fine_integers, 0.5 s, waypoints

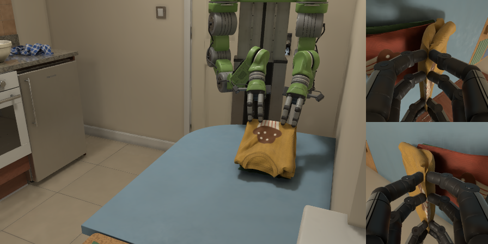R 577 -29 144, 64 1 -77, -76 13 -63, 2, tips 18 -11 146, 18 7 145, -18 8 145, -18 -8 146. L 596 85 144, 60 -23 -76, 76 -13 64, 0, tips 19 9 146, 18 -8 145, -18 -8 145, -18 8 146. Base. Camera 1736 -82 574, -92 -17 -36, -18 98 0
57653,-2902,14420,-16809,19155,-5948,155,1813,-1069,14592,1842,686,14456,-1842,755,14531,-1842,-836,14564,59598,8520,14427,19407,15700,4601,18,1855,867,14556,1842,-751,14483,-1842,-809,14541,-1842,768,14572,0,0,0

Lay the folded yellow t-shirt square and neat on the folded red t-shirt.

53800,-2160,10773,-16691,18980,-6163,0,1831,-78,14161,1842,-581,13866,-1842,-626,13912,-1842,622,13886,55675,9271,10783,19293,15584,4774,0,1840,20,14207,1842,498,13910,-1842,647,13873,-1842,-616,13924,0,-3,0
